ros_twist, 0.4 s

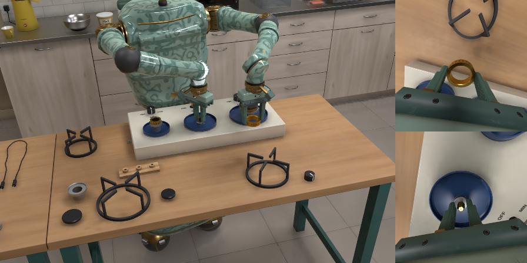R 364 11 87, 0 0 -100, -92 -39 0, 24. L 576 131 159, 0 -1 -100, -11 -99 1, 58. Base. Camera 1706 -597 947, -77 34 -53, 43 90 -4

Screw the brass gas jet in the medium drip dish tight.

right_twist: {linear: {x: -0.002, y: -0.001, z: -0.001}, angular: {x: 0.00, y: -0.01, z: 2.01}}
right_gripper: {position: 0.024}
left_twist: {linear: {x: 0.000, y: 0.000, z: 0.000}, angular: {x: 0.00, y: 0.00, z: 0.00}}
left_gripper: {position: 0.046}
cmd_vel: {linear: {x: 0.000, y: 0.000}, angular: {z: 0.000}}
